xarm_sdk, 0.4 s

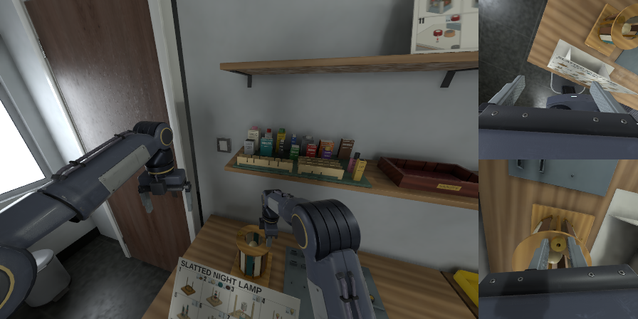R 550 -156 982, 0 0 -100, -100 8 0, 31. L 457 186 1260, 0 0 -100, 0 -100 0, 110. Base. Camera 66 -4 1592, 91 -5 -41, -5 -100 0
right.set_servo_cartesian([550.4, -156.3, 982.0, -180.0, 0.0, -94.6])
right.set_gripper_position(237)
left.set_servo_cartesian([456.9, 185.9, 1260.2, 180.0, 0.1, 0.0])
left.set_gripper_position(850)
base.move(0.0, 0.0, 0.0)

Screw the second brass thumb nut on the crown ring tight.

right.set_servo_cartesian([550.5, -155.9, 982.7, -180.2, -0.1, -64.9])
left.set_servo_cartesian([456.8, 186.2, 1260.1, 180.0, 0.1, 0.0])
base.move(0.0, -0.1, 0.0)
